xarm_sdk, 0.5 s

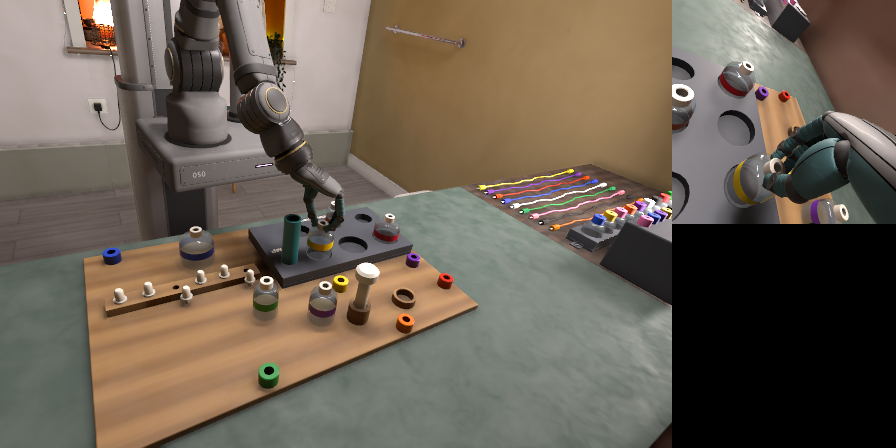R 476 70 837, 1 4 -100, 77 64 3, 11, tips 12 28 104, 18 53 106, 3 51 105. Base. Camera 919 -292 1177, -64 57 -51, 60 79 13
arm.set_servo_cartesian([475.7, 69.6, 837.0, 178.3, -1.2, 129.6])
arm.set_gripper_position(120)
arm.move_thumb(12.5, 27.9, 104.2)
arm.move_index(18.1, 52.9, 105.7)
arm.move_middle(2.9, 50.9, 104.7)
base.move(0.0, 0.0, 0.0)

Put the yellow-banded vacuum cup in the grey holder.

arm.set_servo_cartesian([475.5, 69.2, 821.7, 178.1, -1.3, 129.6])
arm.set_gripper_position(0)
arm.move_thumb(14.2, 40.1, 100.2)
arm.move_index(17.3, 42.4, 102.5)
arm.move_middle(3.1, 47.7, 103.5)
base.move(0.0, -0.2, 0.0)
